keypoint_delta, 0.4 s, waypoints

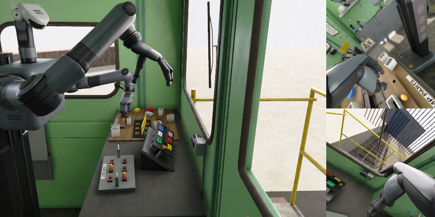R -37 210 947, 0 100 0, 100 0 -6, 96, tips 17 -13 122, 29 106 123, 6 107 125, -18 107 121. L -218 551 1549, -1 100 -1, 6 1 100, 23, tips 17 -27 124, 25 -67 124, 6 -66 124, -13 -41 67. Base. Camera 639, 0 31 95, 100 -1 0

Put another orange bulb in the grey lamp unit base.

R500500500500500501500500501 L493511561502501506498501497t500500500i500500500r500500500 B500500500
